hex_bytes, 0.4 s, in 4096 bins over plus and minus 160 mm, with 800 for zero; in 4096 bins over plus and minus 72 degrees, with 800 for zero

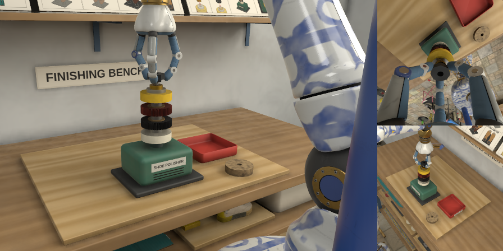R -71 129 782, 0 100 0, 84 0 -54, 33, tips 0 -24 146, 21 12 146, -22 12 146. Base. Camera 393, 1 30 95, 100 -2 0

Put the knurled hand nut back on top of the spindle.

7EA7FD7FC8007FF766BC380073E8428C688385B72E88285B800800800
